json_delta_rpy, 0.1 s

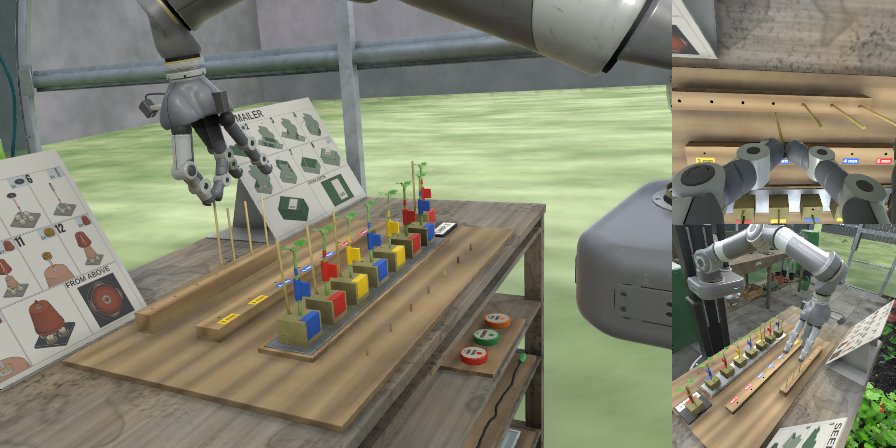R 782 30 182, -2 -7 -100, 17 -98 7, 0, tips 0 -12 176, 30 108 170, 0 11 178, -30 115 166. Camera -17 679 381, 62 -74 -26, -78 -62 -8

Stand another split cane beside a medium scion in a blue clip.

{"arm": {"position": {"x": -18.4, "y": -10.7, "z": 2.4}, "rotation": {"roll": -0.2, "pitch": -0.5, "yaw": 0.0}}}
